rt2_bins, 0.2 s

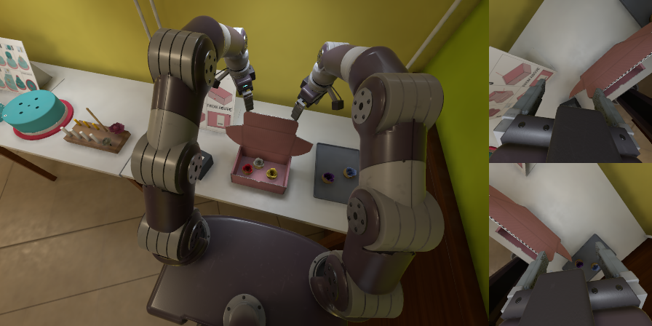R 575 -55 333, 20 8 -98, 81 -57 12, 94. L 575 168 334, 20 -8 -98, -81 -57 -12, 94. Base. Camera 9 18 857, 49 13 -86, 26 -97 0

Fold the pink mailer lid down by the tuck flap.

0 128 128 124 128 128 128 1 128 128 124 128 128 128 0 128 128 128
